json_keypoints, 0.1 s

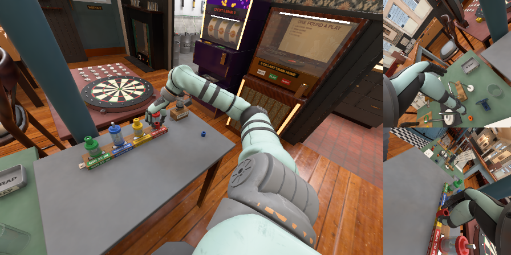R 456 -347 138, 0 0 -100, 47 88 0, 13, tips 13 26 104, 19 51 105, 3 52 105. L 516 205 284, 0 0 -100, -100 0 0, 81, tips 13 10 103, 18 -89 104, 3 -90 105. Base. Head -52 37. Camera 117 -70 517, 40 -63 -66, -78 -61 11
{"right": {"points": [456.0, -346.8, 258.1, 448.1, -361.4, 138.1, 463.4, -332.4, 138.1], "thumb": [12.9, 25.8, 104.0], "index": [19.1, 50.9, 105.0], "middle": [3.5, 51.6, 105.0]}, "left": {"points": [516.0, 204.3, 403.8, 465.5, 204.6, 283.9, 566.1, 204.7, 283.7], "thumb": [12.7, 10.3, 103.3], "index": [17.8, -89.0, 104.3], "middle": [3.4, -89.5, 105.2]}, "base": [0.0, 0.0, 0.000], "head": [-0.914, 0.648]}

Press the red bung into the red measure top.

{"right": {"points": [489.2, -372.1, 283.7, 484.4, -381.4, 163.7, 494.4, -364.1, 163.6], "thumb": [15.0, 45.0, 97.0], "index": [17.4, 39.0, 100.2], "middle": [3.6, 44.8, 102.1]}, "left": {"points": [516.2, 204.6, 403.7, 465.6, 204.7, 283.8, 566.2, 204.8, 283.6]}}
